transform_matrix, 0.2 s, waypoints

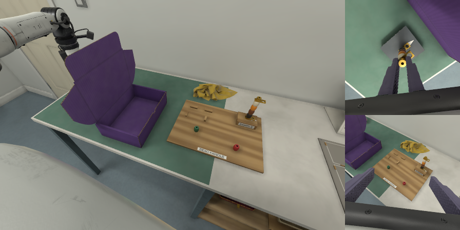R 396 -168 428, 57 52 -63, 61 -78 -10, 128. L 469 640 166, 0 -1 -100, -43 -90 0, 16. Base. Head 27 47. Camera 141 36 556, 61 31 -73, 45 -89 0
right matrix: 0.548 0.613 0.570 0.396 0.335 -0.784 0.522 -0.168 0.767 -0.095 -0.635 0.428; gripper: 0.128
left matrix: 0.903 -0.430 0.001 0.469 -0.430 -0.903 -0.006 0.640 0.004 0.005 -1.000 0.166; gripper: 0.016
base: 0.000 0.000 0.000
head: 0.470 0.820

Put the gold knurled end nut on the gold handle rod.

right matrix: 0.548 0.613 0.570 0.397 0.335 -0.784 0.522 -0.168 0.767 -0.095 -0.635 0.428
left matrix: 0.656 -0.754 -0.001 0.469 -0.754 -0.656 -0.006 0.640 0.004 0.005 -1.000 0.165; gripper: 0.000
head: 0.468 0.820
